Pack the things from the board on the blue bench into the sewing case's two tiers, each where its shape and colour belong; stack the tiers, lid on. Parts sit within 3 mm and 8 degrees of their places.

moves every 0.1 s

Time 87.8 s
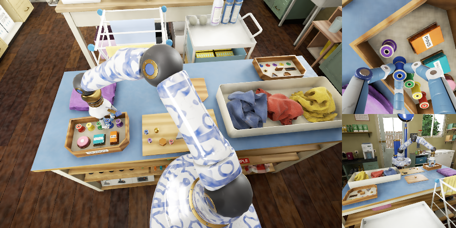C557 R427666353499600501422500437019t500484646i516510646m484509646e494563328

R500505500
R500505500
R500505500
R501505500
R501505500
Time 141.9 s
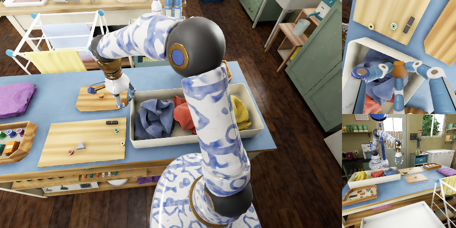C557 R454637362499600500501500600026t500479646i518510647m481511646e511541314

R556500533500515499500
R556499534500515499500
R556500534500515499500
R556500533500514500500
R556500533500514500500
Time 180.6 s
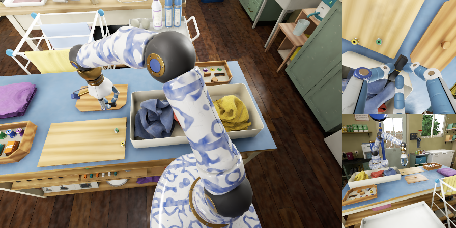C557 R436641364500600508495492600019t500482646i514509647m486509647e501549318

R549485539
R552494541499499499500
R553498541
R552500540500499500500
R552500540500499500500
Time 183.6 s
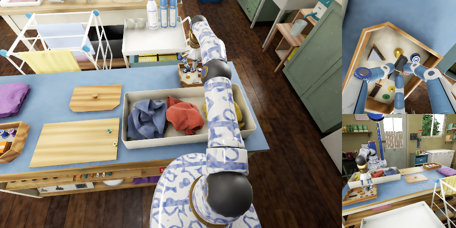C557 R530661436499600504488496599019t500482646i514509647m486509647e536594352

B500446501
B500446501
B500448501
B499455500
B499464500
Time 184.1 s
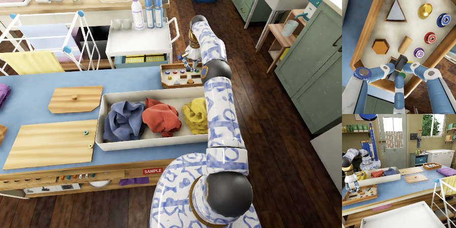C557 R530661436499600504488496599019t500482646i514509647m486509647e538594352

B500476500
B500489500
hold
hold
hold
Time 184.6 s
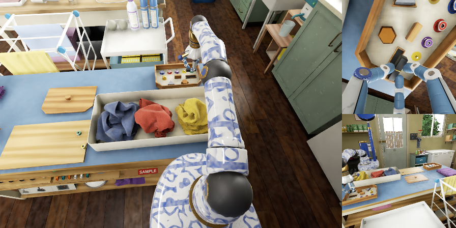C557 R530661436499600504488496599019t500482646i514509647m486509647e536594352

R501500500
hold
hold
hold
R502510499501501500500
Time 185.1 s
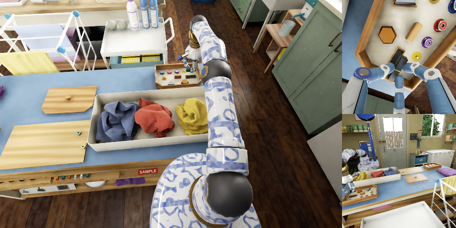C557 R530661436499600504489496599019t500482646i514509647m486509647e536594352

R504520499502502500500
R504523499502501500500
R502519500
R500511499
hold
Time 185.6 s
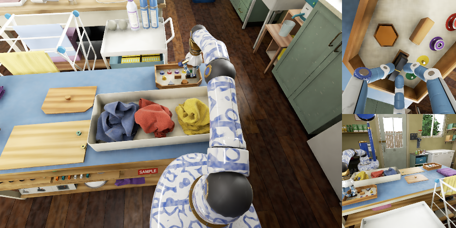C557 R531671435499600506490494599019t500482646i514509647m486509647e538593352

R500499500
hold
hold
hold
R500500500501501501500
R500502500502501501500
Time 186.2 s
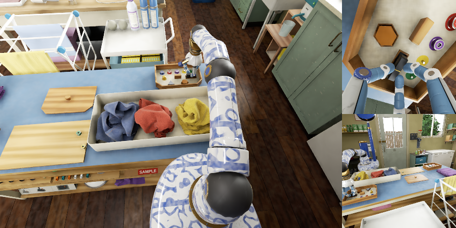C557 R531670435499600506490493599019t500482646i514509647m486509647e539592352

R500503500
R500504500
R500504500
R500504500
hold
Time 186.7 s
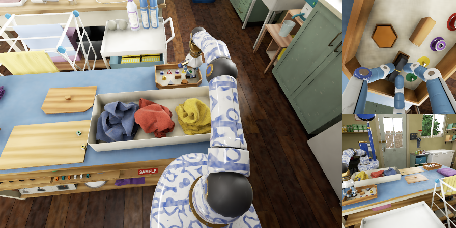C557 R531673435498600508491492599019t500482646i514509647m486509647e539592352

hold
hold
Rt500501500i500500499m499500500
Rt500499500i500499500m501500500
Ri501500500m499500500
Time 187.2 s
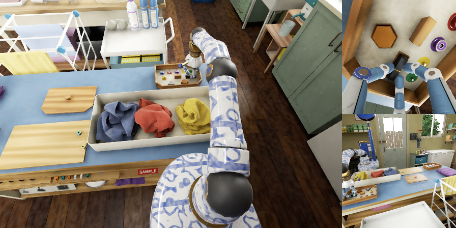C557 R531673435498600508491492599021t500481647i515510647m486510647e539592352

Rt500499499i502501500m498500500
Rt500498500i502501500m497501500
Rt500498500i503501500m497501500
Rt500494500i506503500m494503500
Rt500496500
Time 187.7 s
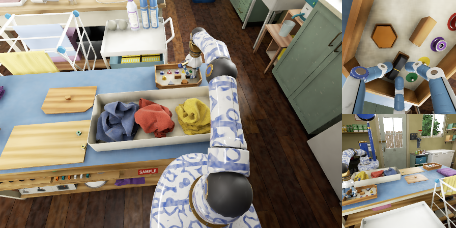C557 R531673435498600508491492599030t500476647i519512647m481512647e539592352

hold
Rm498500500
Ri500500499
R500499500
R500493500
R500483500
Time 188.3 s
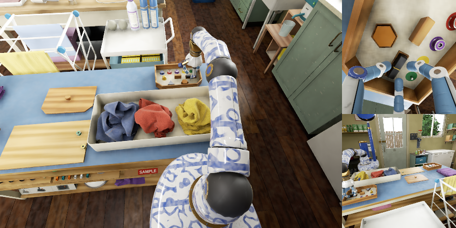C557 R531671435498600508491492599034t500475647i521513646m478512647e539591351

R500468499
R499453498501498500500
R495444495501497499500
R490441490501496498500
R481445483500495497500
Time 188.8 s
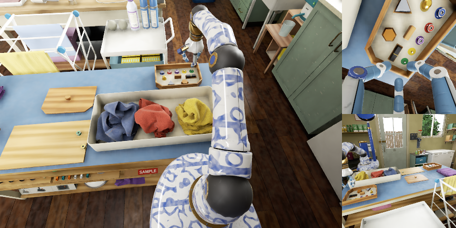C557 R528645433500600510486490599034t500475647i521513646m478512647e538577347

R472452475500495497500
R463464468501495497500
R457477463501495498500
R453488459501494498500e488464473
R452496459501494497500e487471475
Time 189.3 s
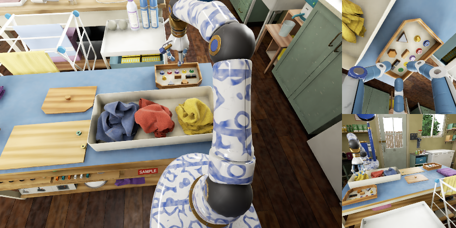C557 R507632415503599512476489596034t500475647i521513646m478512647e533554334

R452499458501494497500
R451500458501493497500
R452500458501493497500
R452500458501493497500
R452500458501493498500
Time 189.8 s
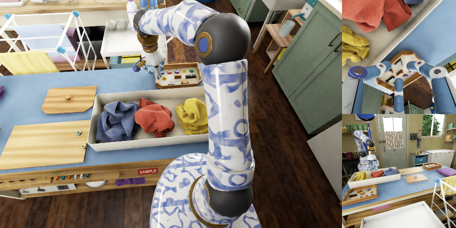C557 R482632394508598516464488592034t500475647i521513646m478512647e523544322

R452500458502493498500
R452500458502493498500
R452499458502493497500
R453500459502494497500
R453500458502494498500
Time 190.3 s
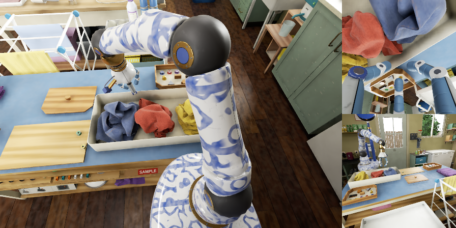C557 R457632372510597522452486587034t500475647i521513646m478512647e511540313

R452500458502493498500
R452499458502493498500
R452500459502494498500e475508494
R452500458502494498500
R453500459502494498500
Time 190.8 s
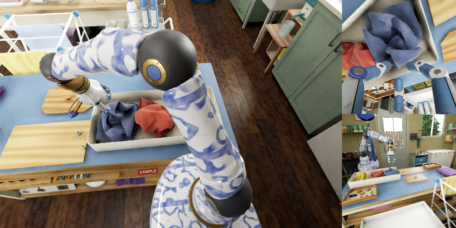C557 R432632351511596527442484580034t500475647i521513646m478512647e498543308

R452501458502494498500
R453502459502495499500
R453505458502495499500
R457514462502496499500
R464528468502496499500
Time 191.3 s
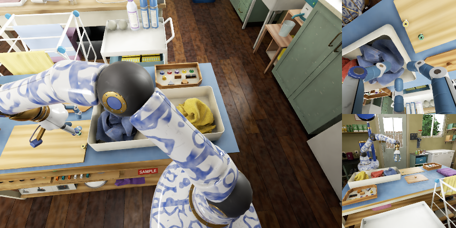C557 R408636331512594531435484574034t500475647i521513646m478512647e480553302

R475542479
R488553490
R498556499
R501552501e490520508
R501539500
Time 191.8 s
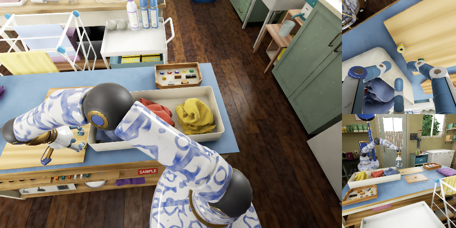C557 R403662327512594532434483573034t500475647i521513646m478512647e469566302

R501527500
R501514500
R500505500
hold
hold
hold
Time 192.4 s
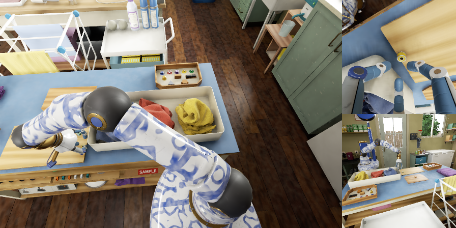C557 R403667327512594532434483573034t500475647i521513646m478512647e467569302

R498507502
R495514503
R496515502
R499512500
R500507500
